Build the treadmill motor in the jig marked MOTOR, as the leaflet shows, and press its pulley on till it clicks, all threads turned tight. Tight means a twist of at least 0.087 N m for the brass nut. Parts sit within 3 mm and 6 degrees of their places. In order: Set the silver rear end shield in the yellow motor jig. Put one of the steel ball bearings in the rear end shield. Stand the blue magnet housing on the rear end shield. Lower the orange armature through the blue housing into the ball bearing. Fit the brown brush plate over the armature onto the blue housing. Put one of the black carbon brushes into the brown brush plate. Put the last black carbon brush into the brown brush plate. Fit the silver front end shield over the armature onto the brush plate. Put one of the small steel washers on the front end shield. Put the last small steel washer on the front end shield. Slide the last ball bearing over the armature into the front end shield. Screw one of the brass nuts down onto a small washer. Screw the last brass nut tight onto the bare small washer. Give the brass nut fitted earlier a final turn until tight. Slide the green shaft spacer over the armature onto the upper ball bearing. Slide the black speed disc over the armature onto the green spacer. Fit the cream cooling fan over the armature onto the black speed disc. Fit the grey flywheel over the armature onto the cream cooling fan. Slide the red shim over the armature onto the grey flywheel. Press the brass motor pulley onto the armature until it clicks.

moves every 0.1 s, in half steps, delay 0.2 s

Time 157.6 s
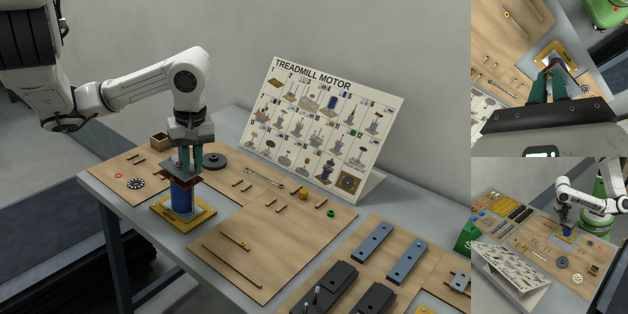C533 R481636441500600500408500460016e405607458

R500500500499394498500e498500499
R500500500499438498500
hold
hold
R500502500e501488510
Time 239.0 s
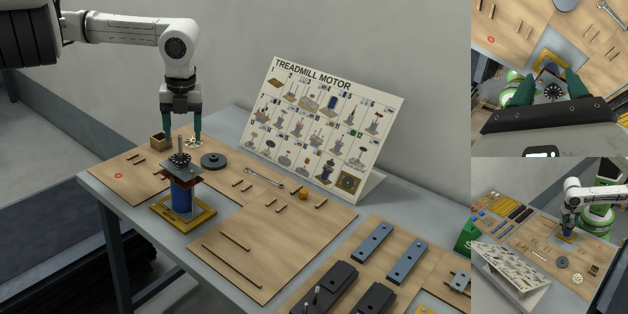C533 R474629466500600500600500504065e392566478

R499560609
R499560609
R499560609
R501560608
R501560608
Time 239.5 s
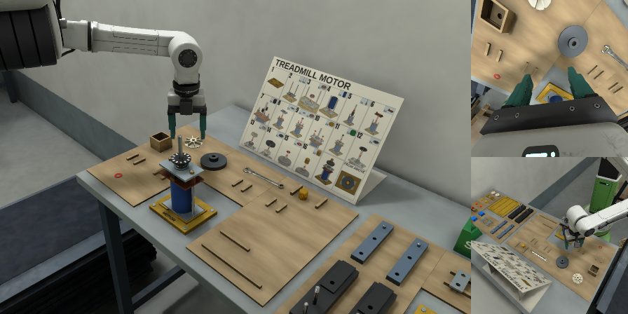C533 R473645495500600500600500505070e394570478

R499558604
R500552594
R501540573
R502526549
R501514525
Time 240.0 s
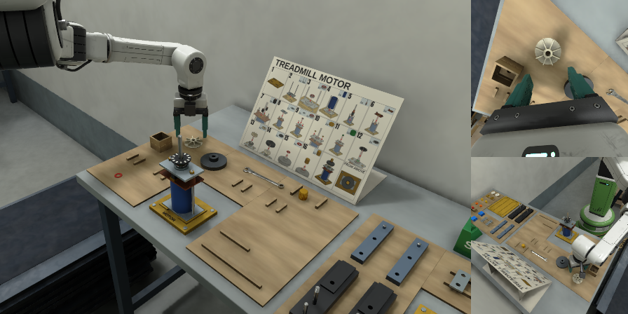C533 R472660522500600499600500505070e407577479

hold
hold
hold
hold
R502518499e508502500
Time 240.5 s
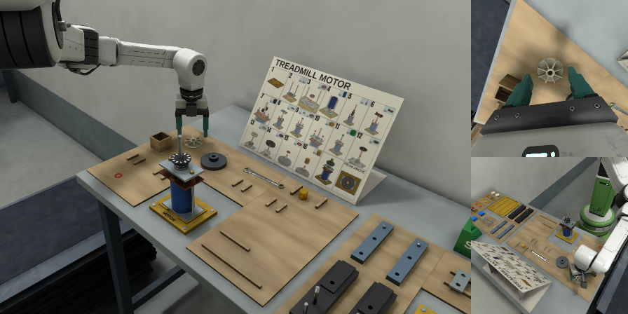C533 R472664529500600500600500504070e412578479

R504536499
R503536497
R501526498
R500512500
hold
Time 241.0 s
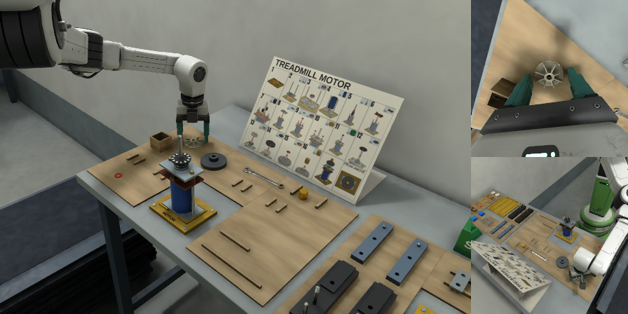C533 R473669529500600500600500504070e415580479

hold
R500500500500500500497
hold
hold
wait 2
R498498501500500500497
